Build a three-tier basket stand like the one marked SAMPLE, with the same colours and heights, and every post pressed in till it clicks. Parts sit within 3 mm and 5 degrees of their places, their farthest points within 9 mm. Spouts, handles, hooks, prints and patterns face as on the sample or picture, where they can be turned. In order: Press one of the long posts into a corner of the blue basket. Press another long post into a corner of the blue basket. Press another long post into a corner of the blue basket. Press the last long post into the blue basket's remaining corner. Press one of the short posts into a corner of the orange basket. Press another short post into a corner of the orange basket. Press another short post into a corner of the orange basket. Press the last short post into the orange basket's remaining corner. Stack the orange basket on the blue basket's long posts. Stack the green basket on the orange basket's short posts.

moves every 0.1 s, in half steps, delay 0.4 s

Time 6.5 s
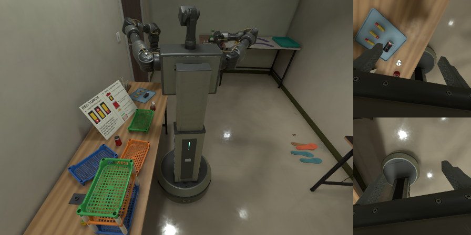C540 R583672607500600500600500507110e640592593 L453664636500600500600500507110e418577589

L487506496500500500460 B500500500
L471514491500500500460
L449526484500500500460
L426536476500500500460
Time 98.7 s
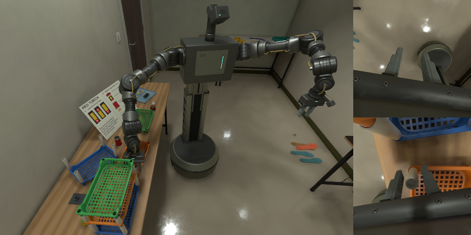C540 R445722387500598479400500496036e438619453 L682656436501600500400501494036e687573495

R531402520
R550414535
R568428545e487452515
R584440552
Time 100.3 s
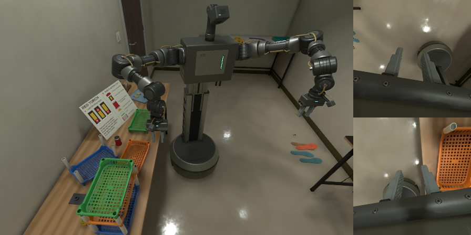C540 R477681407500598478400499497036e432594457 L682656436501600500400501494036e687573495

B481501470
R494498506 L492496504 B474501461
R494498506 B469501453
R496498505 L497496503 B464502445
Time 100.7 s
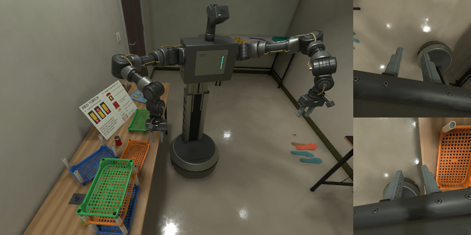C540 R475682409500598479400499498036e430594460 L680656435500600500400500495036e687573495

Re499492502 B459502437
B456503433
B454503427
R499498504 L499498502 B452503424
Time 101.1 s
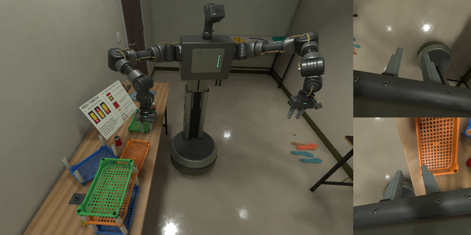C540 R456682430497598479400499510036e418594486 L662656431501600500400501507036e677573490

B450503423
R501498503 B451504422
B453504424
B454503428
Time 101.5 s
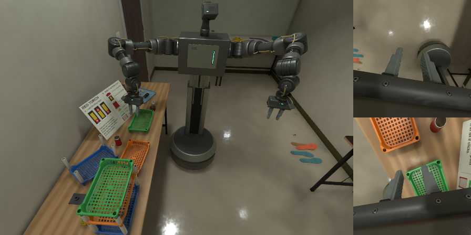C540 R430682473493598480405500530036e404593535 L632656430501600500404501528036e658573484

B456503434
B460503437
B465502444
R501500496 L501502498 B469502452
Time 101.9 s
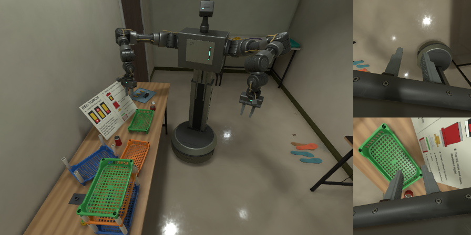C540 R411682528488598482415500552036e401593594 L597655437501600500413501550036e635573483

B474502460
L503502497 B481501470
R501500496 L503502497 B487501481
R501500492 B493501489
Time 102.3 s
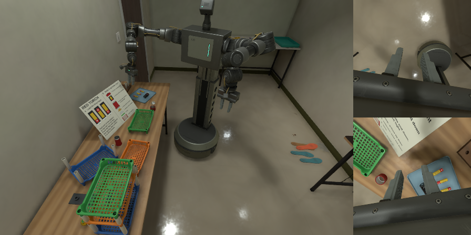C540 R407681574485598484427500568036e410593641 L571655449501600500425501566036e617573487

L502504494
R499502496 L501502496
hold
hold
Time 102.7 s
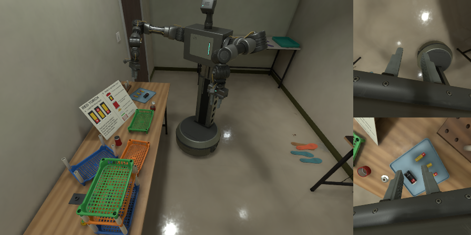C540 R408681597483598486433500575036e418593663 L560655457501600499431501573036e610573490

hold
hold
hold
hold
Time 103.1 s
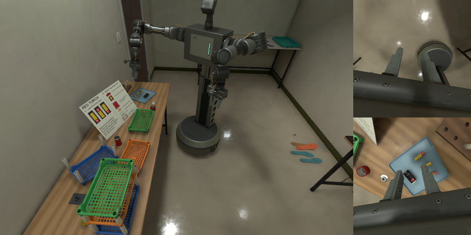C540 R408682597483598486434499575036e418593664 L560656457501600500432501573036e610573490

R491508508501500498500
R481516519
R464532539504500495500
R452544552506500494500
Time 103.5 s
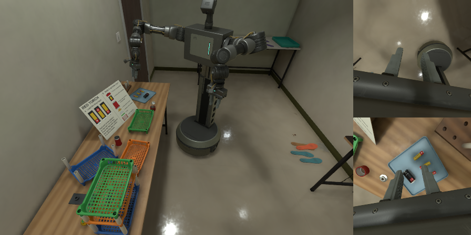C540 R408682598483598486434500575036e418593664 L559655457501600500432501573036e609573490

R443552562507500492500
R440556565507498492500
R437556566507498492500e500522515
R436556568508500494500e499520504
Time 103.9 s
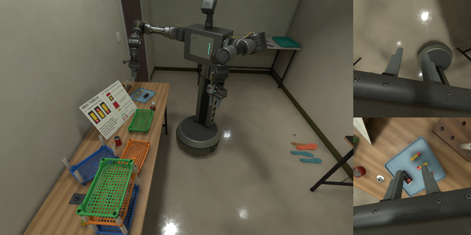C540 R404685602485598487434500575036e418595667 L559656457501600500432501573036e609573490

R437556566508500494500
R438556564507500492500
R440554563507500492500e499546485
R446548558506500494500e502544482
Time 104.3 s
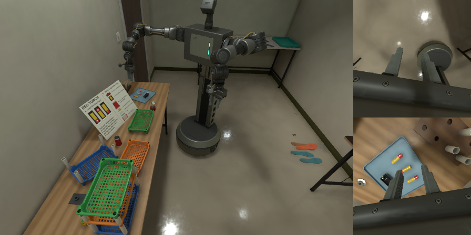C540 R392696615492599492433500575036e418601672 L559656457501600500432501573036e609573490

R460536546506500495500e499530477
R474520528
R489510513
R497502503
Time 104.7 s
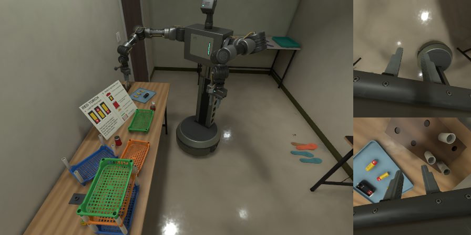C540 R379708628498600497433500575036e417608669 L559656457501600500432501573036e609573490

hold
hold
R500514500
R500528500
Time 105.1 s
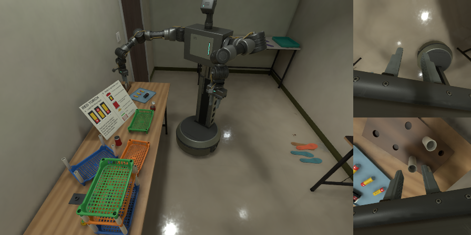C540 R373714635500600500433500575036e417613666 L559656457501600500432501573036e609573490

R500550500
R500562500
R500558500
R500538500
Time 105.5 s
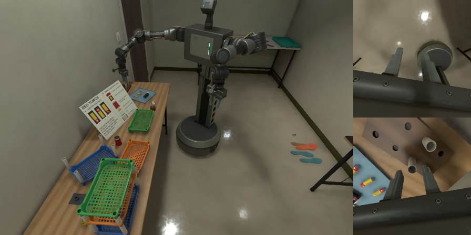C540 R373715635500600500433500575036e417613666 L559656457501600500432501573036e609573490

R500518500500500500500
hold
R500500500
R499500502500500500464
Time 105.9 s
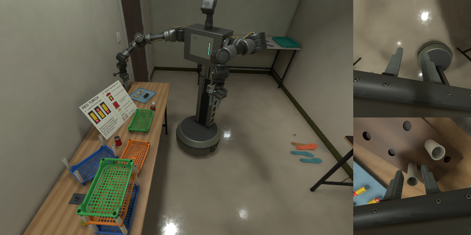C540 R373726635500600500433500575036e418621661 L559656457501600500432501573036e609573490

hold
hold
R502500501
hold
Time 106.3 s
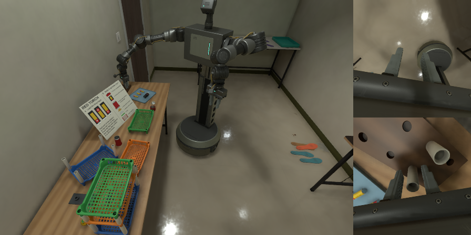C540 R373728635500600500433500575036e418623660 L559656457501600500432501573036e609573490

hold
R500498500
R500486500
R500470500
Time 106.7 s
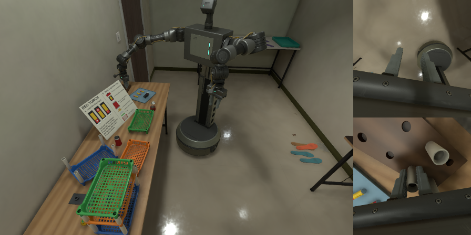C540 R373728635500600500433500575018e418623660 L559656457501600500432501573036e609573490

R506450495
R516434490
R533422481e495438534
R549418471
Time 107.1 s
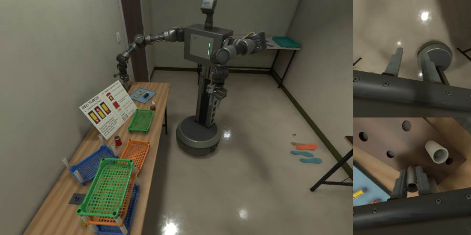C540 R373727635500600500433500575018e418622661 L559656457501600500432501573036e609573490

R560416464
R563420461
R565422462
R565424460
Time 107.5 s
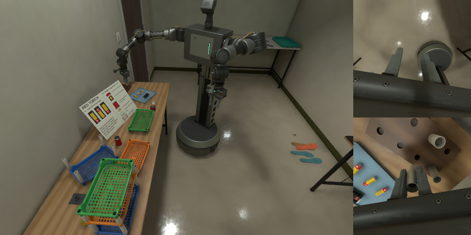C540 R377713632500600500433500575018e417613667 L559656457501600500432501573036e609573490

R567424460
R567426460e503458490
R568434459e504448480
R563448461e503458476
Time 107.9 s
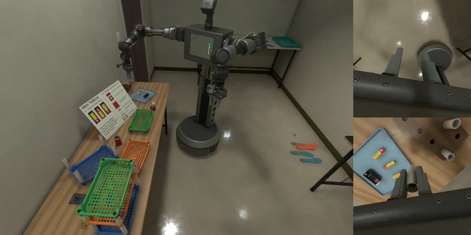C540 R390696625499600500433500574018e418603673 L559656457501600500432501573036e609573490

R546478473e501482484
R526506485e499500489
R510514495
R503508499
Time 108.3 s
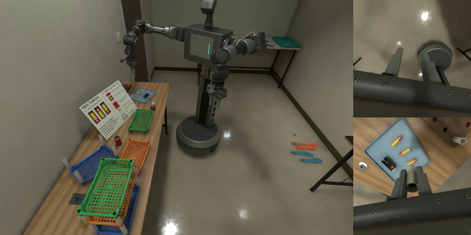C540 R404682616499600500433500575018e418594672 L559656457501600500432501573036e609573490

hold
hold
hold
hold
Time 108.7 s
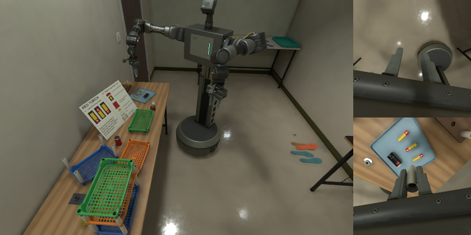C540 R409681613500600500433500575018e418592670 L559656457501600500432501573036e609573490

B500500501
B505500506
B513500515
B523500522
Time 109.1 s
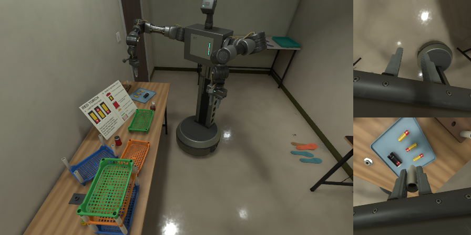C540 R409681613500600500433500575018e418593670 L559656457501600500432501573036e609573490

R499500489 L501508490 B532500527
L499506491 B540501534
B547501544
R501500498 B554501552
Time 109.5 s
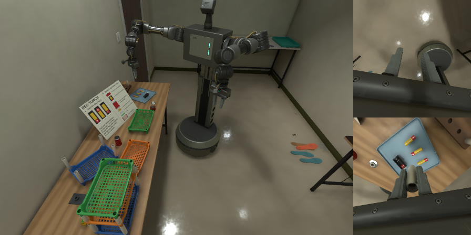C540 R408681603500600499430500571018e416593662 L566655455501600499428501570036e612573489

R503500497 L504502499 B559502559
B563502567
R502500492502498501500 B564503570
L503502497 B565503572
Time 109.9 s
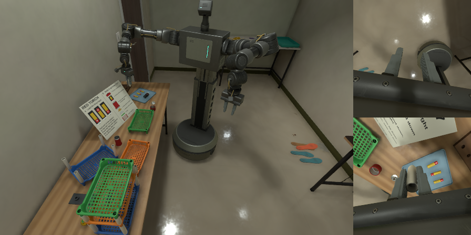C540 R402681564500600500421500561018e403593627 L579655439501600500420501559036e621573482

B565503572
B564503570
B561503569
B557503566
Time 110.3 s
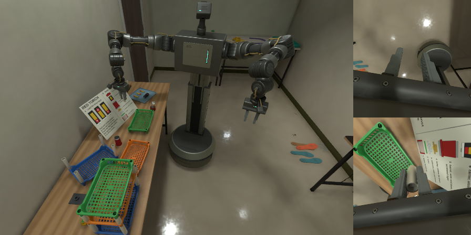C540 R406682505500600500409500542018e393593569 L606656421501600500409501541036e637573472

B550502558
L501498503 B543502550
R499496508 B536501542
R497496510 B528501533
